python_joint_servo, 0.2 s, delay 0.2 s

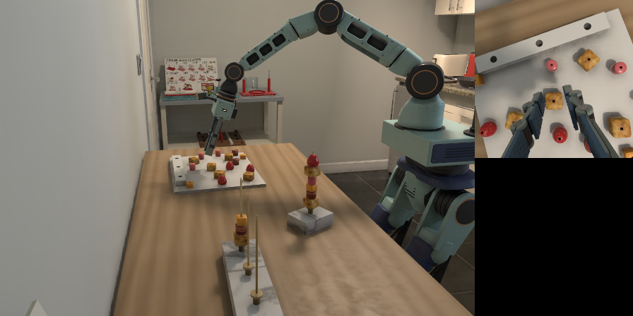R joints 35 53 22 75 -17 36 -11, 686 -223 94, 34 0 -94, -2 -100 0, 33. Torso joints 405. Base. Camera 794 1160 504, -14 -94 -31, -99 15 -1
arm.servo_j([0.604, 0.931, 0.385, 1.312, -0.295, 0.632, -0.188])
arm.gripper.move(0.033)
torso.move(0.405)
base.move(0.000, 0.000, 0.000)

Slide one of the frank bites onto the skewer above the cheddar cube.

arm.servo_j([0.698, 1.115, 0.419, 0.972, -0.277, 0.798, -0.381])
